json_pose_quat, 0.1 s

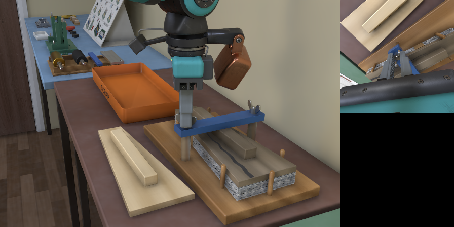R 598 183 106, 0 -1 -100, 26 97 -1, 14. Camera 389 -408 389, 27 88 -40, 96 -29 0
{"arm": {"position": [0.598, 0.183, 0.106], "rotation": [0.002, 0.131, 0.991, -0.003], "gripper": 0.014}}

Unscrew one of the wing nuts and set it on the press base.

{"arm": {"rotation": [0.001, -0.116, 0.993, 0.002], "gripper": 0.000}}
